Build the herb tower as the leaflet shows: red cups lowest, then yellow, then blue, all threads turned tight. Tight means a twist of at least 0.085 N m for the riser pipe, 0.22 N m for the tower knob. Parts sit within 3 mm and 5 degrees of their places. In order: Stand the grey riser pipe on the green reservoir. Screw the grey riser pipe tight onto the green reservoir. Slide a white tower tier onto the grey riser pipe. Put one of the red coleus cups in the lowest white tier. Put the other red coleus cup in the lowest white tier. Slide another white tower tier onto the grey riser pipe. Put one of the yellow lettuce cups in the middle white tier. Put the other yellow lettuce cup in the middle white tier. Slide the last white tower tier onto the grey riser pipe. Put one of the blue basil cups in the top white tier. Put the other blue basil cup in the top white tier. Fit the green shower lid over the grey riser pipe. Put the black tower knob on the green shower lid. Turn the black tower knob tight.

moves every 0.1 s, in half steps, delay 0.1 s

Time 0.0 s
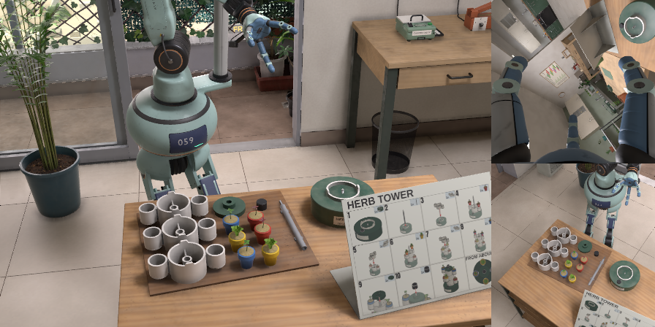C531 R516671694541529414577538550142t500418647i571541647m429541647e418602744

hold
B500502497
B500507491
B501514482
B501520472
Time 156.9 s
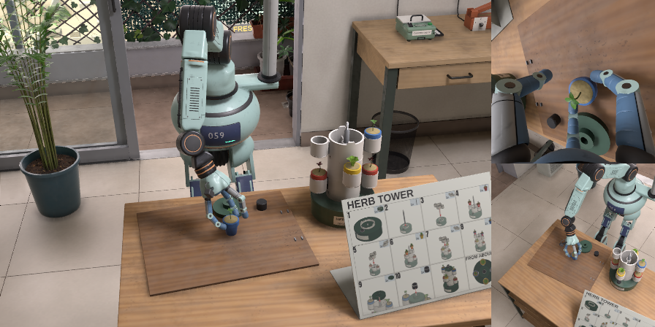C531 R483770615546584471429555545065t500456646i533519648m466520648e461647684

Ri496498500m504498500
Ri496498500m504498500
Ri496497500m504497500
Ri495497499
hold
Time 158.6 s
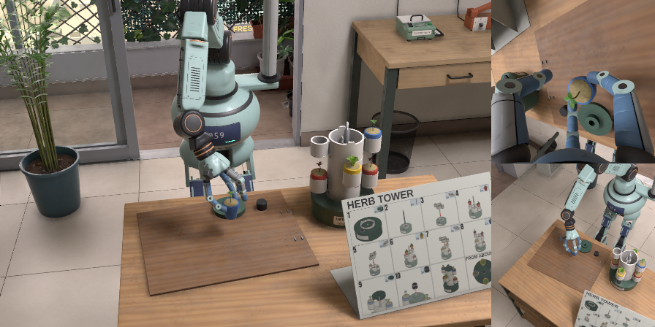C531 R483755615546584471429555545060t500456646i529516648m469517649e462637690

R501482502
R504460502
R516438507
R529422511
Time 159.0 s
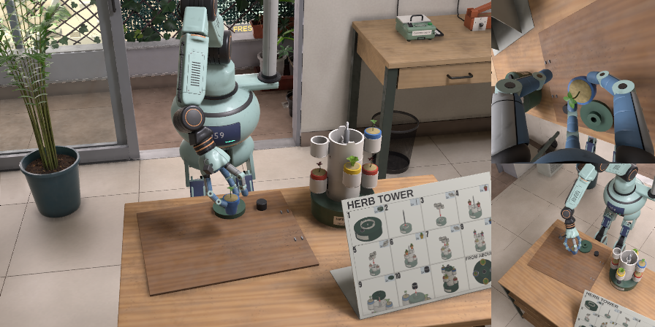C531 R485748616546584470429555545060t500456646i529516648m469517649e463632694

R542416517
R553416520
R559420522
R561422522
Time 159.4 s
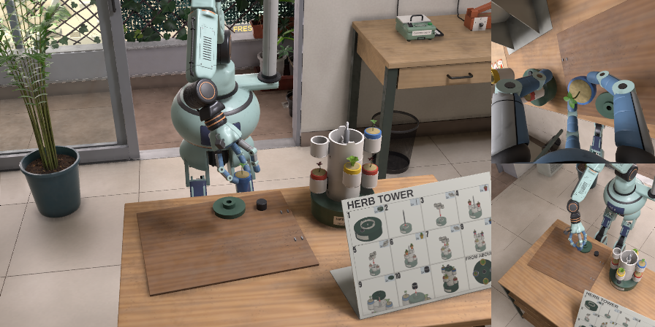C531 R497727620546584470429555545060t500456646i529516648m469517649e469622706

R565426525
R569430527
R572434528502500499500
R576440528
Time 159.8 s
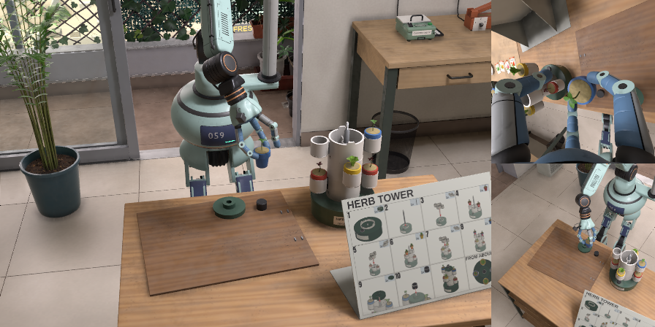C531 R512712626546584470429554545060t500456646i529516648m469517649e474614717

R582446531
R585454532
R591464533
R591476533
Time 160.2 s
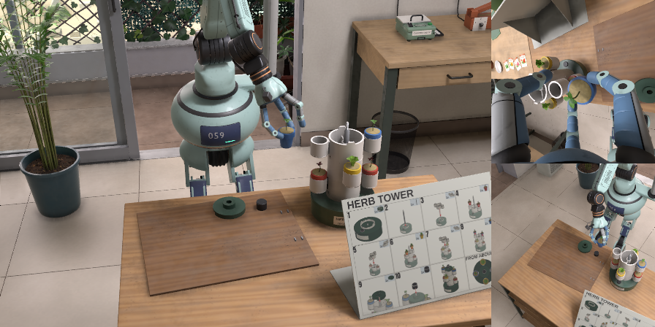C531 R529704632546584471429554545060t500456646i529516648m469517649e478611724

R589488534
R580496530
R562500524
R541502516
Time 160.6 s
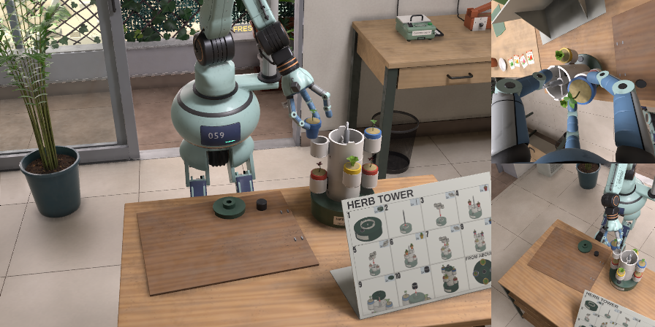C531 R546702638546584471429554545060t500456646i529516648m469517649e483610726

R520502507
hold
R500500500
hold
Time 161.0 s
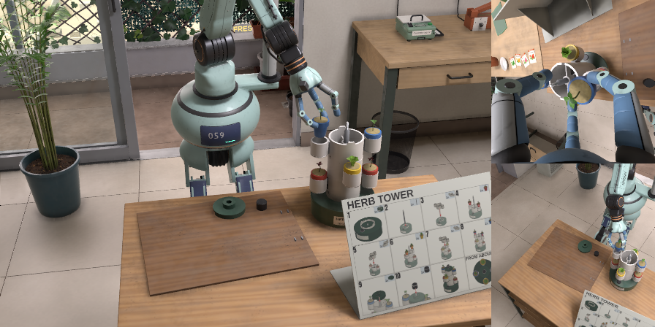C531 R549703639546584471429555545060t500456646i529516648m469517649e483610726

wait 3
R499518498
R499536498
R499550498
R499550498
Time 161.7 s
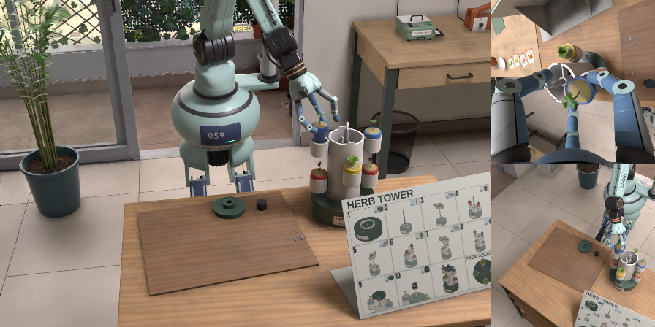C531 R549709639546584471429555545060t500456646i529516648m469517649e485612723

R500540500
R500526500
R500514500
hold
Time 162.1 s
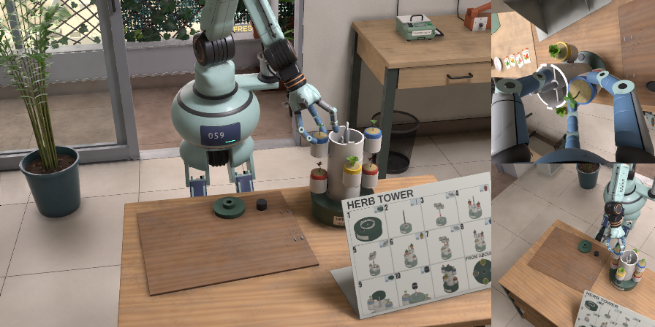C531 R549716639546584471429555545059t500456646i529516648m469516649e486614721

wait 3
Ri498500500m502500500
Ri500501500m500501500
Ri501501500m499501500
Rt500503500
R499490503t500506500
R496472505t500506500
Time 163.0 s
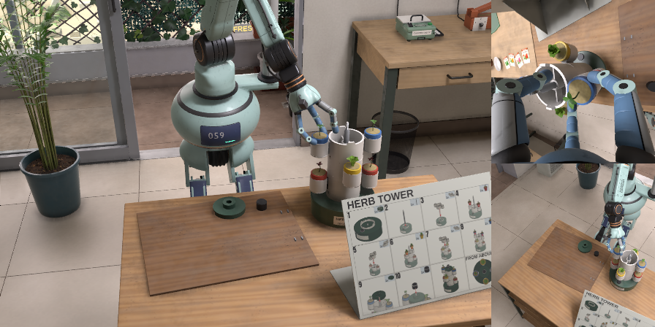C531 R549715639546584471429555545059t500459646i531517648m467516649e486613721

R482460508
R462460510502500499500i503502499m498502499
R443488510505502497500i504503499m497503498
R430530506508504493500i503502499m498503498
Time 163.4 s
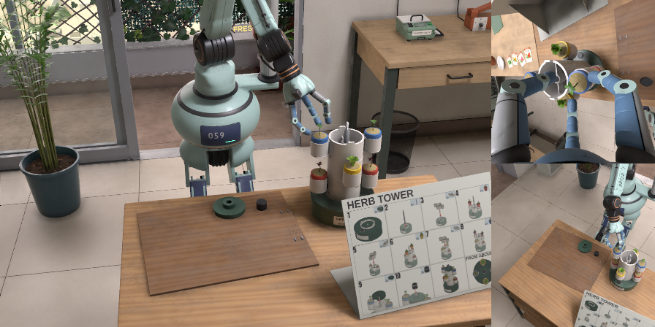C531 R541709641547584472430555546059t500462646i532518647m466518648e481610726

R422560505508506493500i501501499m500501498
R421570506506510494500m501500499
R419570507504512495500m501500500
R419570507502512496500
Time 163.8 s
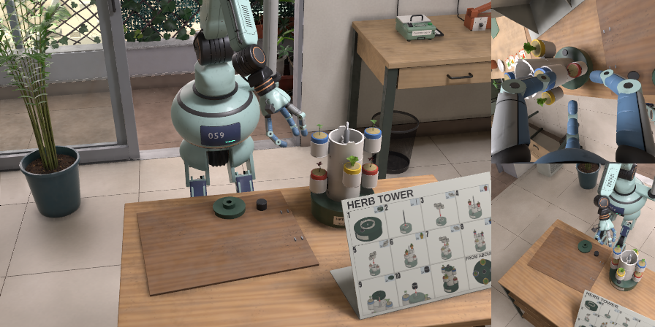C531 R524722643549582472437556553061t500462646i533519647m466519646e477611722

R422570508501512497500
R422570508500514500500
R419568507499514503500
R420568509498516504500
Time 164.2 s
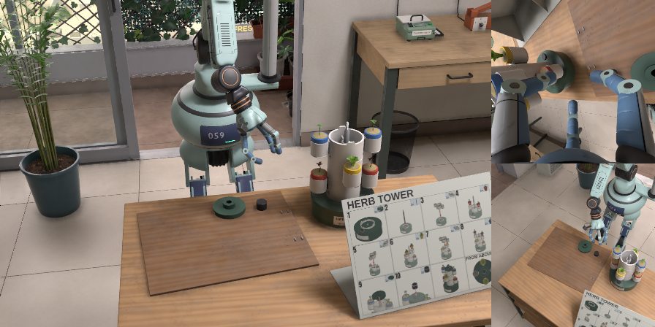C531 R507737645547582468443556559061t500462646i533519647m467519647e473615715

R422570508499516505500
R422568508498514508500
R423566507499514510500
R428564507498514513500
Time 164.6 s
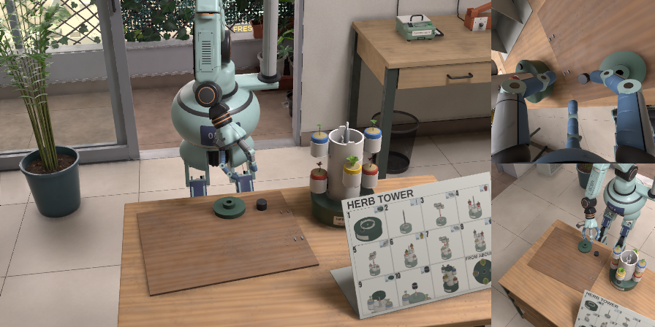C531 R489752646540584462447555565060t500462646i533519647m467519647e468621707

R440552504498510513500
R459536505501506509500
R476520502500504504500
R489508502
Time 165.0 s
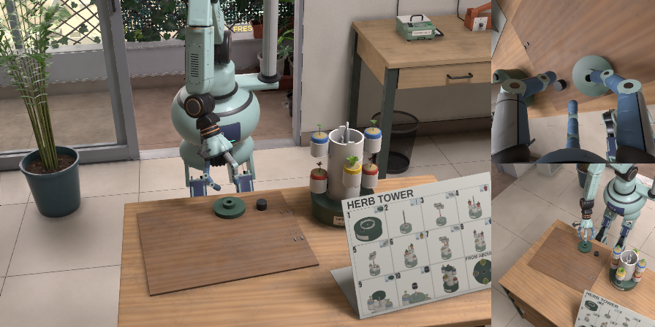C531 R479761647532586460448552568060t500462646i533519647m467519647e464625702

hold
R500500500
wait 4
R502518496
R503536494
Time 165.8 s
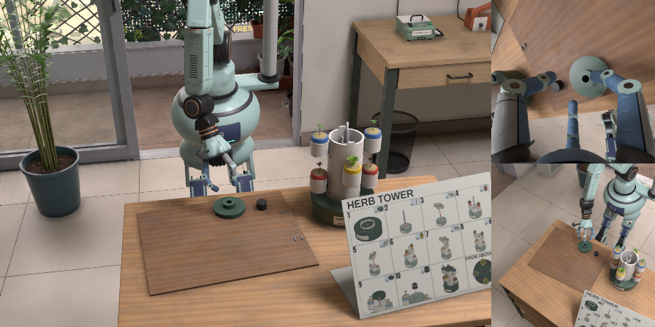C531 R479763647532586459448552568060t500462646i533519647m467519647e464626700

R504548491500502500500
R506550490
R506546490
R505536493
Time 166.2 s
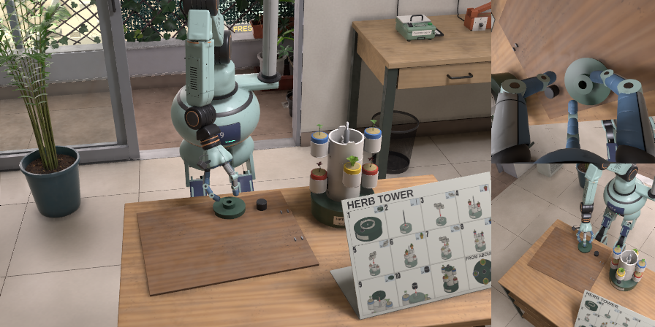C531 R480772645532586459448551568060t500462646i533519647m467519647e464635692

R502520496
hold
hold
hold
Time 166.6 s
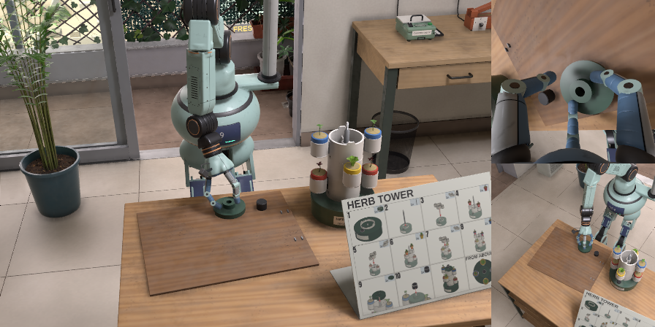C531 R480775645532586459448552568060t500462646i533519647m467519647e464637691

Ri497499501m503499501
hold
Rm503498501
Ri497498501m503498501
Ri497498501m503498501
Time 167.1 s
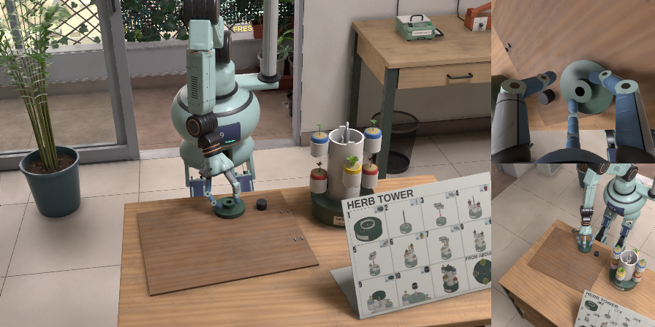C531 R480775645532586459448552568056t500462646i530518648m470517648e464637691

Ri497498501m503498501
Ri497498501m504498501
Ri496498500m504498500
Ri496498500m505497499
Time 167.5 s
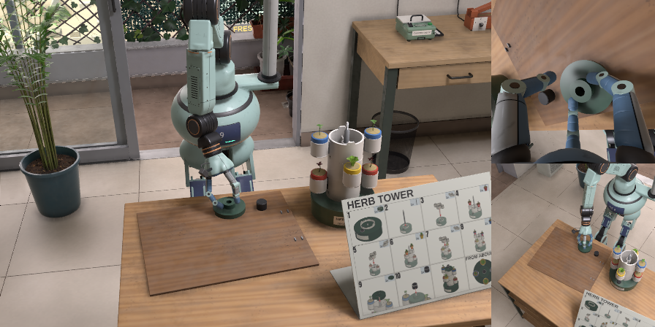C531 R480775645532586459448552568050t500462646i527515649m474515649e464637691

Ri495497500m506497499
hold
Ri494498499m505497499
R500498500
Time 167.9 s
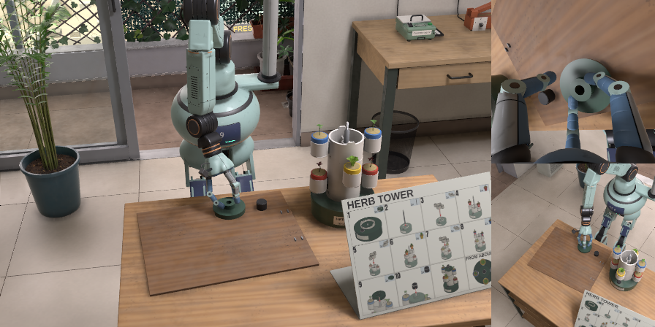C531 R480775645532586459448552568047t500462646i525513649m476514649e464637691

R500486500m505498499
R501474502m505499499
R501462502m505500499
R500456500
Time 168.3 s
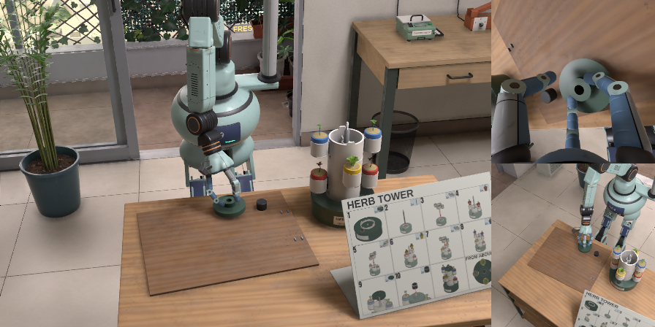C531 R480770645532586459448552568047t500462646i525513649m475513649e465633694

R500462500
R500472500
R500486500
R500494500
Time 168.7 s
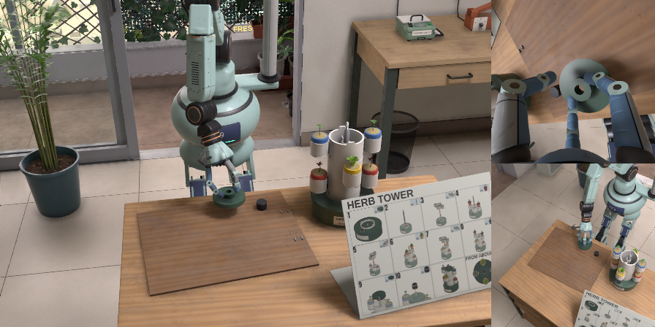C531 R480764645531586459448552568047t500462646i525513649m476513649e465628698

hold
hold
R512484500500492500500
R527464498500482500500
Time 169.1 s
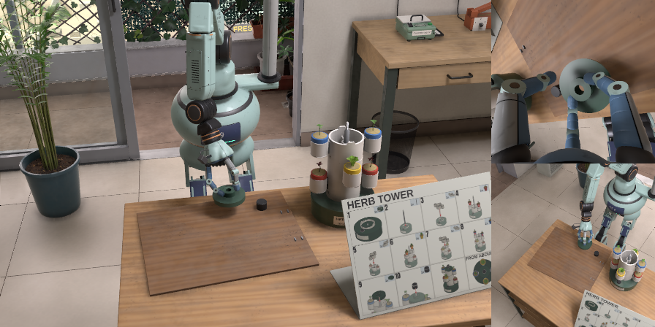C531 R481763645532586460447552567047t500462646i525513649m476513649e465627699

R543440498500472500500
R553424500500464500500
R559414498500458500500
R560410500500456500500
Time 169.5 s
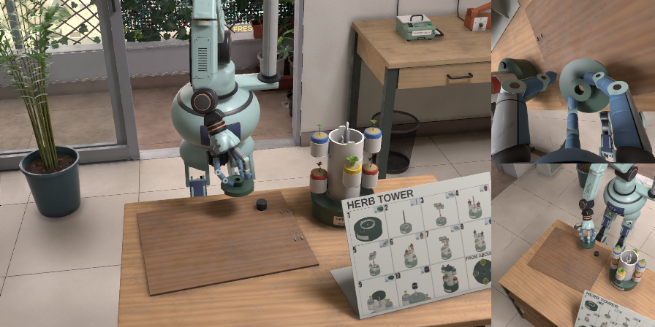C531 R491750645540586467434552554047t500462646i525513649m476513649e469619709

R559408498500456500500
R559408498502456499500
R557410499502456499500
R557408499500456500500
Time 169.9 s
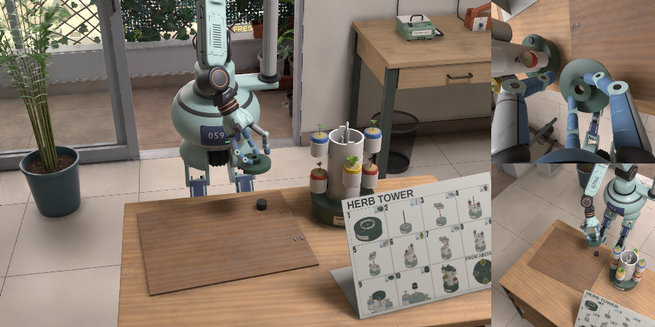C531 R506727645549586484419552527047t500462646i525513649m476513649e472613718

R556406498499456498500
R556406498501456497500
R559408498502456499500
R565414497500456500500
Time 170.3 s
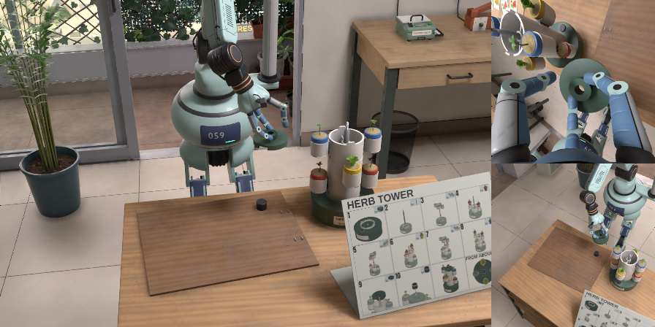C531 R517709645552586499414552502047t500462646i525513649m476513649e475612720

R576428496499454498500
R586446497501452497500
R593468497501452497500
R591488498501458497500
